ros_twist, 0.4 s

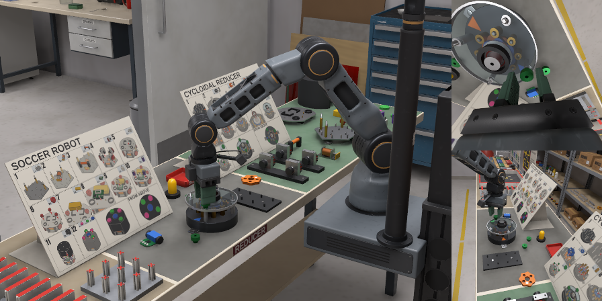R 411 316 105, -1 -1 -100, -83 56 0, 33. Base. Camera -544 1677 899, 51 -78 -37, -84 -54 -2

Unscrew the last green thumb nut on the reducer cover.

twist: {linear: {x: -0.001, y: 0.000, z: -0.023}, angular: {x: 0.01, y: -0.02, z: 0.00}}
gripper: {position: 0.018}
cmd_vel: {linear: {x: 0.000, y: 0.000}, angular: {z: 0.000}}
